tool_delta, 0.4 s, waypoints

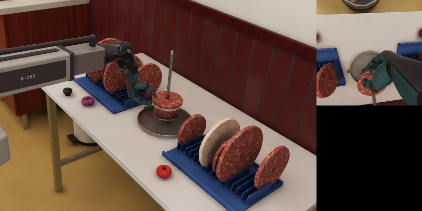R 28 735 1264, 89 46 -3, -45 88 15, 27, tips 14 27 122, 24 69 123, 6 69 123, -8 31 77, -18 31 69. Base. Camera 886, 4 52 86, 100 -7 0

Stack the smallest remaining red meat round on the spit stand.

R551451553467519544500t500501500i500500500m500500500r500501501l500501501 B500501500
